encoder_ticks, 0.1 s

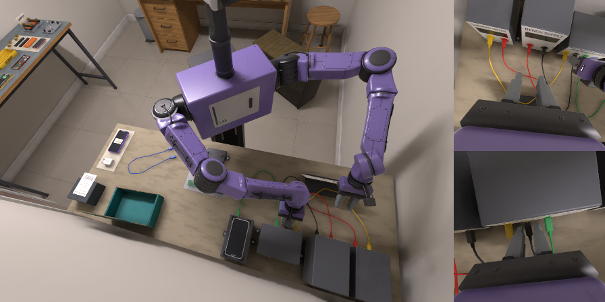R joints 89 -8 59 65 55 84 92, 556 36 891, 33 -24 -91, -60 -80 0, 22. L joints 115 55 54 100 86 55 -11, 584 235 1026, 34 -25 -91, -60 -80 0, 32. Torso joints 834. Base. Camera 606 -155 1851, -45 8 -89, 37 92 -10
3064,1962,2722,2783,2671,3001,3091,22,3352,2668,2657,3187,3021,2674,1918,32,834,0,0,2048

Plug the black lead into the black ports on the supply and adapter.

3063,1949,2720,2788,2667,3009,3104,22,3353,2670,2657,3189,3021,2674,1918,32,834,0,0,2048
